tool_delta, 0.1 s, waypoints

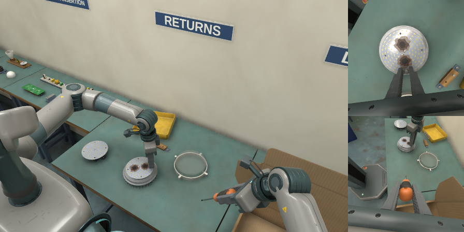R 151 696 461, -39 82 42, 74 0 68, 32. L -115 910 776, 0 100 0, -22 0 98, 19. Base. Camera 968, -1 63 78, 100 1 0

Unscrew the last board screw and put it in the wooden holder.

R500500500500500499468 L500500500500500540500 B500499500
